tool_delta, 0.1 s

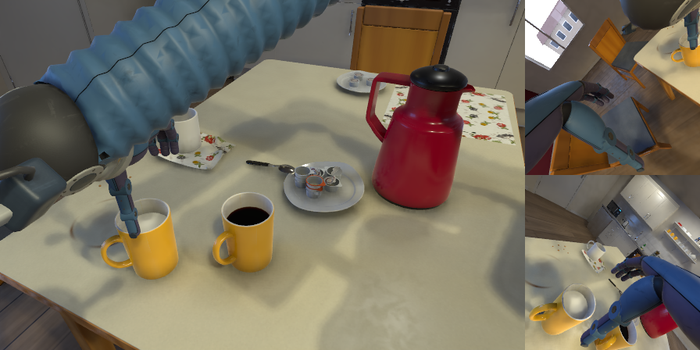R -173 307 403, 2 95 32, 7 -32 95, 116, tips 15 -27 139, 23 111 142, 6 111 142, -10 111 138. L -220 246 85, 0 100 0, 90 0 -44, 116, tips 15 27 139, 23 -111 142, 6 -111 142, -10 -112 137. Camera 480, -1 59 81, 100 2 0

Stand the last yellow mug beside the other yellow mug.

R455511492501502494500t500500500i500501499m500500500r500500500 L500500500500500500500
